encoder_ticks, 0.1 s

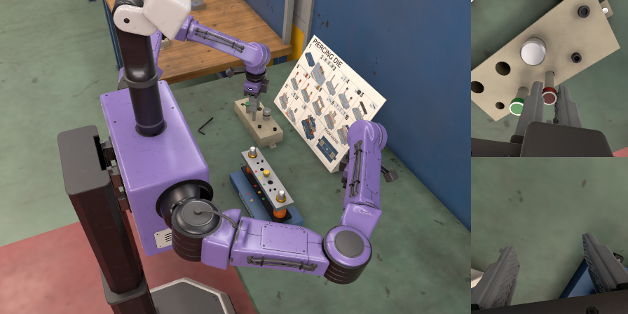R joints 84 36 97 91 -57 -115 -34, 541 -140 153, 0 0 -100, -81 -59 0, 72. L joints 124 69 43 109 -59 -86 15, 465 358 110, 0 0 -100, -69 -72 0, 17. Torso joints 812. Base. Camera -37 -735 1077, 26 65 -71, 93 -37 -1
3002,2458,3152,3080,1397,743,1661,72,3459,2838,2535,3285,1381,1069,2217,17,812,0,0,2048

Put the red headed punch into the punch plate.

3001,2458,3153,3081,1396,744,1661,72,3540,2842,2550,3316,1465,967,2255,0,812,0,0,2048
